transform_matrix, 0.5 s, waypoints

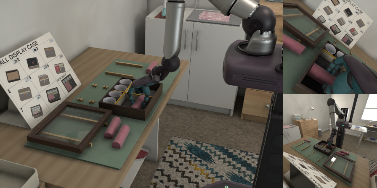R 497 62 852, 8 4 -100, 100 2 8, 28, tips 15 25 124, 23 68 125, 6 68 125, -10 43 56, -22 42 51. Base. Camera 55 1248 1599, 30 -82 -49, -94 -34 0
matrix: -0.023 0.996 0.081 0.497 0.999 0.020 0.041 0.062 0.039 0.082 -0.996 0.852; gripper: 0.028; thumb: 0.015 0.025 0.124; index: 0.023 0.068 0.125; middle: 0.006 0.068 0.125; ring: -0.010 0.043 0.056; little: -0.022 0.042 0.051
base: 0.000 0.000 0.000

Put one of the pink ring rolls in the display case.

matrix: -0.023 0.997 0.078 0.497 1.000 0.022 0.012 0.063 0.011 0.079 -0.997 0.841; gripper: 0.030; thumb: 0.015 0.023 0.124; index: 0.024 0.071 0.125; middle: 0.007 0.070 0.125; little: -0.021 0.042 0.051
